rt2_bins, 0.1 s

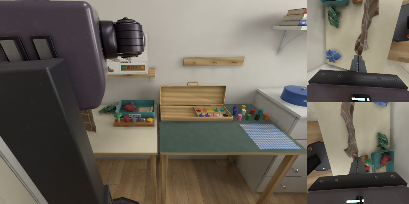R 406 20 1085, 33 5 -94, 91 -28 30, 2. L 466 252 1085, 26 -21 -94, -93 20 -31, 2. Base. Camera -431 -188 1482, 86 -19 -48, -23 -97 -2

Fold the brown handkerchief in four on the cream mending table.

0 128 127 129 127 134 128 255 128 128 129 132 132 126 255 128 128 128
